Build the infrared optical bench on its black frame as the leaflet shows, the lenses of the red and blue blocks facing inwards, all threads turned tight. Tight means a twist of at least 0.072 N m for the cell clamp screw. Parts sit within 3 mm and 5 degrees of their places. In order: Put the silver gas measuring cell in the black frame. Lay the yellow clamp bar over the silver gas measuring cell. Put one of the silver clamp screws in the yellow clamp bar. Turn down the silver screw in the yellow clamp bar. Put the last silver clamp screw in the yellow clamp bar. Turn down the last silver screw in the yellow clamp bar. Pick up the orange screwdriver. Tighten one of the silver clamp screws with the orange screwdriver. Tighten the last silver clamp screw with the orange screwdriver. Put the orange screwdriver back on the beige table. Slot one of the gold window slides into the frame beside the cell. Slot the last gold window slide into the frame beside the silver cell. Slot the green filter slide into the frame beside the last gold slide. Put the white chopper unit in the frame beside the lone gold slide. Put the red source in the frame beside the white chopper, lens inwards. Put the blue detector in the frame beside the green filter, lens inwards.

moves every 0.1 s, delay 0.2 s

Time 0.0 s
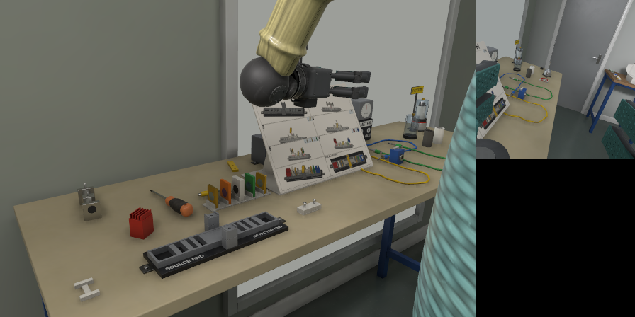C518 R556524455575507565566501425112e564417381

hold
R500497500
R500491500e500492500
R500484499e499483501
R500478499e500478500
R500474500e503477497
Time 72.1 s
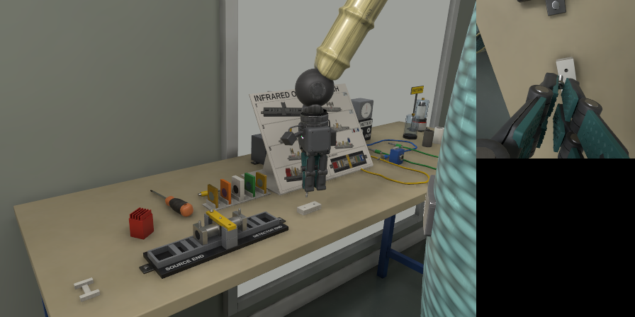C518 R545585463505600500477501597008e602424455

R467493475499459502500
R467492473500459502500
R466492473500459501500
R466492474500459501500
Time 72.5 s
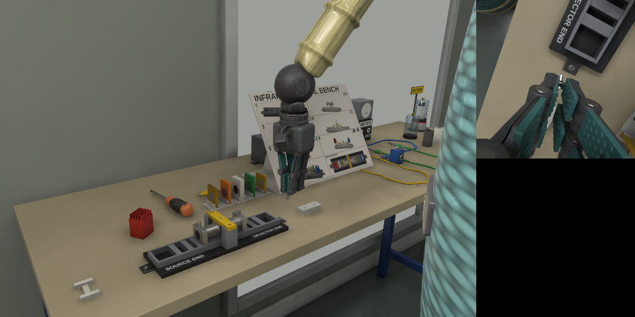C518 R531582452502600502424501565008e600427457

R467493475500459502500
R468493475500460502500
R468493475501460501500
R466493474501459501500
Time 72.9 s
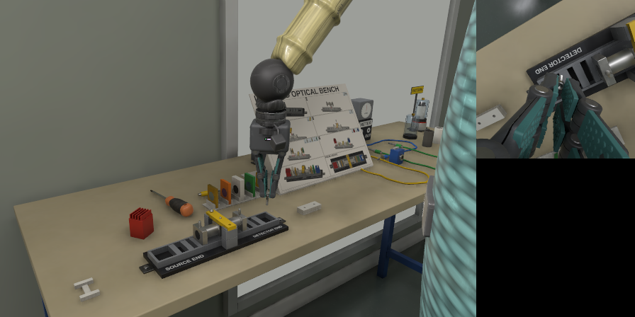C518 R516579441499600503400499507008e592429459

R466493473501459501500
R467494474502459501500
R470498477502462501500
R479510484501474500500
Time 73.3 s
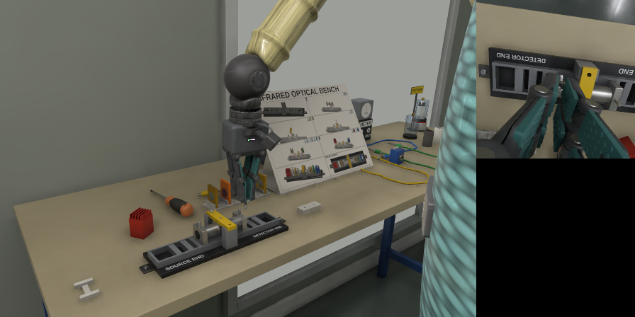C518 R502576429497600504415499447008e580429458

R490519492500487500500
R497515497500495501500
R499505499
R500499499
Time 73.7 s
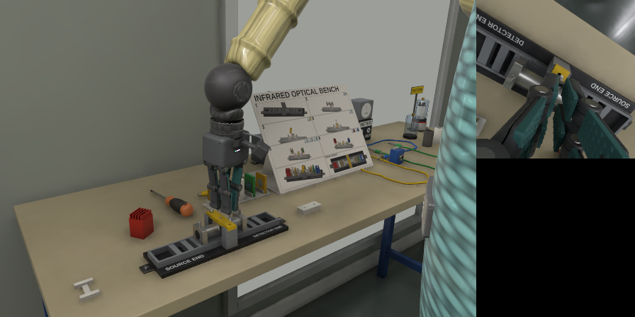C518 R494581423496600504437501422008e567431458

hold
R500500500
R501501502
R501502502
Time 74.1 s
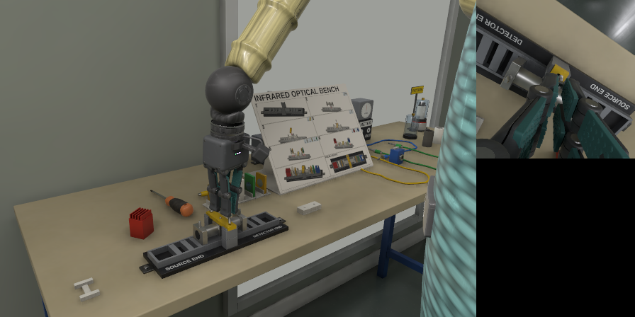C518 R494581423495600505437500422008e565432458

R500501501
hold
hold
hold
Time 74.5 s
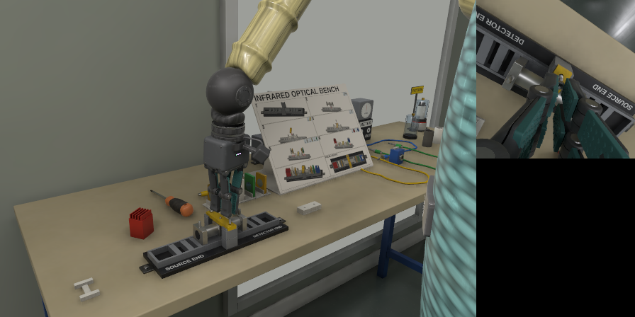C518 R494582424494600504437500422008e566432458

hold
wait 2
R500501500
hold
hold
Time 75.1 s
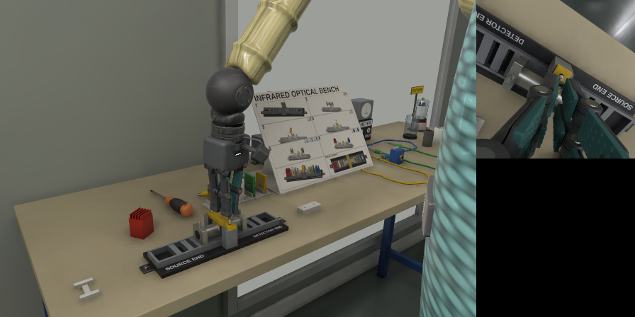C518 R494582424495600504437500422008e566432458

R500499499
hold
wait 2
R500502500
R500504500
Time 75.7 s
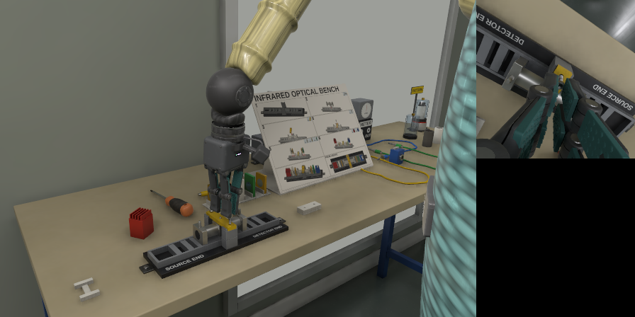C518 R495582424494600504437500422008e566432458

hold
R500501499
hold
hold
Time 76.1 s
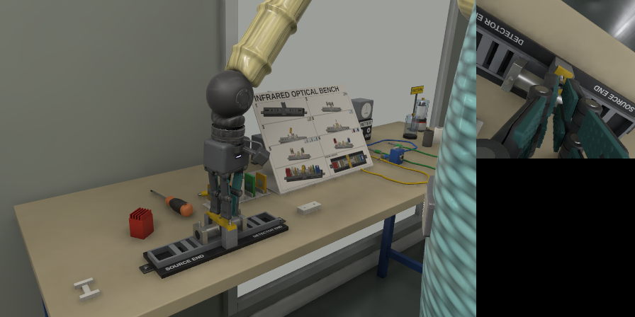C518 R494583424495600504437500422008e565433458

hold
R499502500
R499504500
hold
R500501500
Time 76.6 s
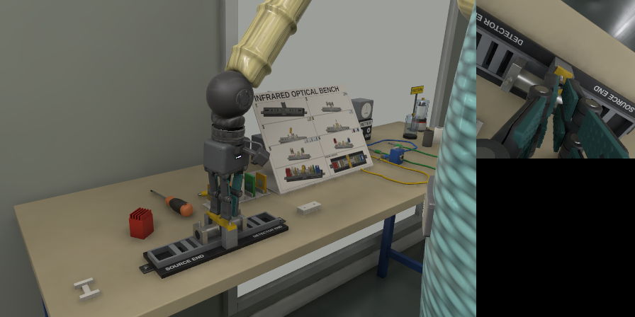C518 R494584424494600504437500422008e564433458

R500502499
R500503499
hold
hold
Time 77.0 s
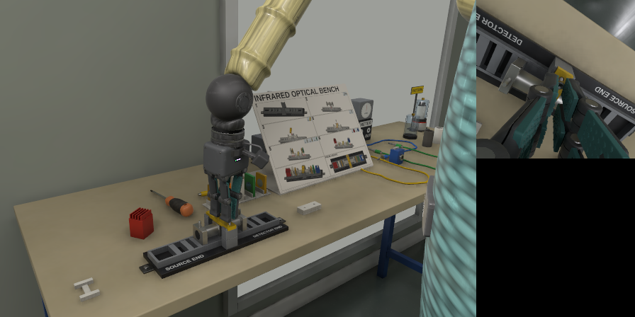C518 R494585424494600504437500422008e563434458

hold
R500500500500500500508
R500500500
hold
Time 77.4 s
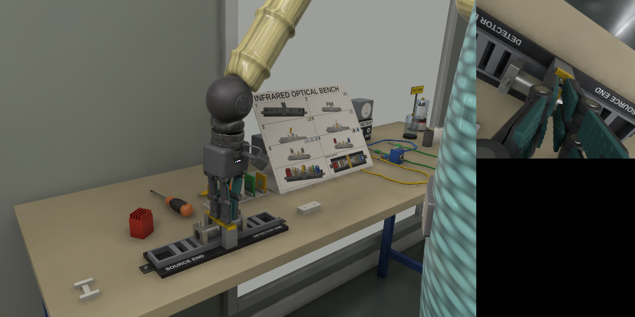C518 R494586424494600504437500422008e563434459

hold
R500500499500499500500
R499503498500490500500
R498506497500479500500
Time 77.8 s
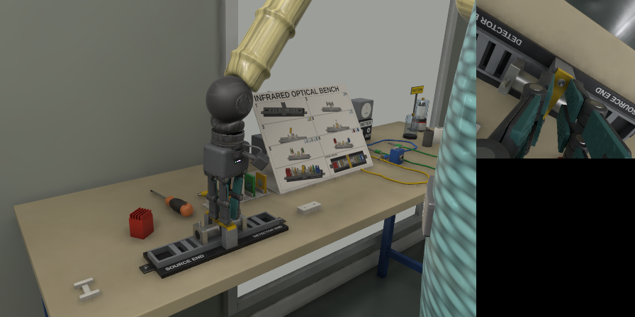C518 R494586424494600504438500422016e563434459

R498504495500468500500
R498501494500460500500
R499499493500456500500
R499499494500457500500
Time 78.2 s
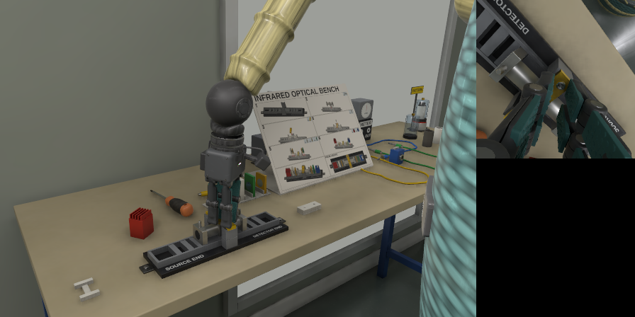C518 R494587423493600502470500404016e562436459

R500501495500464500500
R500503496500474500500
R500502497500486500500
R500502499500495500500
